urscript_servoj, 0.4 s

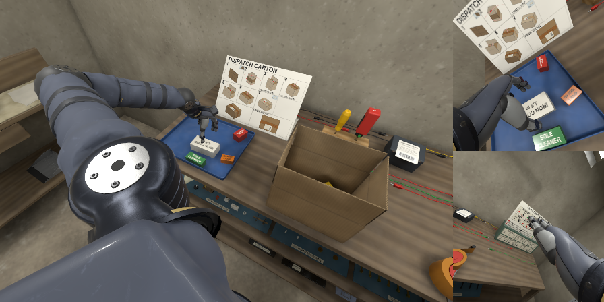R joints 28 101 -26 111 89 -20 11, 547 -429 426, 52 11 -85, 83 18 53, 30, tips 56 104 74, 27 144 97, 4 153 102, -18 145 97, -40 123 85. L joints 93 103 -122 94 76 -33 31, 358 621 113, -8 -14 -99, -86 -49 14, 78, tips 15 0 124, 24 -93 126, 6 -93 125, -10 -40 66, -22 -39 59. Torso joints 784. Base. Head 57 48. Camera 92 66 693, 36 56 -75, 84 -54 0
servoj([0.4847, 1.7663, -0.4564, 1.9423, 1.5593, -0.3441, 0.1962]) # right
rq_move(176) # right
set_thumb([0.056, 0.104, 0.074]) # right
set_index([0.027, 0.144, 0.097]) # right
set_middle([0.004, 0.153, 0.102]) # right
set_ring([-0.018, 0.145, 0.097]) # right
set_little([-0.040, 0.123, 0.085]) # right
servoj([1.6272, 1.8001, -2.1338, 1.6324, 1.3202, -0.5781, 0.5399]) # left
rq_move(47) # left
set_thumb([0.015, 0.000, 0.124]) # left
set_index([0.024, -0.093, 0.126]) # left
set_middle([0.006, -0.093, 0.125]) # left
set_ring([-0.010, -0.040, 0.066]) # left
set_little([-0.022, -0.039, 0.059]) # left
set_torso([0.784])
set_base([0.000, 0.000, 0.0000])
set_head([1.0024, 0.8441])

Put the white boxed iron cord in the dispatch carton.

servoj([0.4851, 1.7670, -0.4574, 1.9425, 1.5604, -0.3431, 0.1956]) # right
set_index([0.027, 0.143, 0.097]) # right
set_ring([-0.017, 0.145, 0.098]) # right
set_little([-0.040, 0.123, 0.084]) # right
servoj([1.5839, 1.7313, -2.2277, 1.5767, 1.2863, -0.4466, 0.6370]) # left
rq_move(48) # left
set_index([0.024, -0.093, 0.125]) # left
set_middle([0.006, -0.094, 0.125]) # left
set_ring([-0.010, -0.041, 0.066]) # left
set_little([-0.021, -0.039, 0.059]) # left
set_base([0.000, 0.000, -0.0001])
